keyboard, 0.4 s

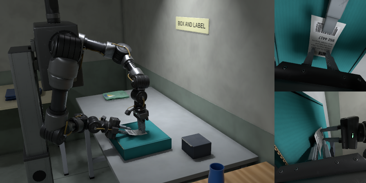R -81 691 1444, 86 37 35, 35 -93 14, 14. L -4 703 1478, 4 100 1, -39 0 92, 37. Base. Camera 781, -1 30 95, 100 4 0

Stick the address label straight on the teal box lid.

R> a14 r1 s6 L> x1
